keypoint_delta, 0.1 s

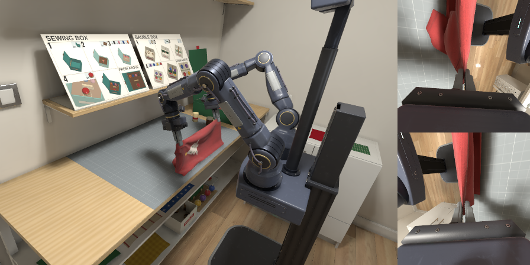R 161 527 1246, 31 93 -20, -79 37 50, 6. L -41 527 927, 30 93 -20, 79 -36 -49, 4. Base. Camera 684, 4 45 89, 100 -9 0

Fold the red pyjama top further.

R508494494502499500494501505 L508494494495502505502499500
